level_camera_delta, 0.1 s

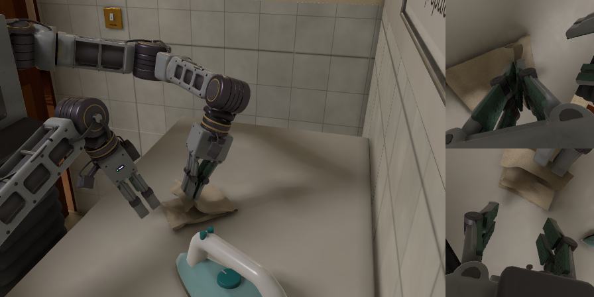R -181 508 760, 34 91 22, 54 0 -84, 72. L -72 513 806, -36 92 -15, -84 -39 -37, 3. Camera 584, 0 46 89, 100 0 0

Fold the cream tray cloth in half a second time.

R500500500 L493514496499501502503
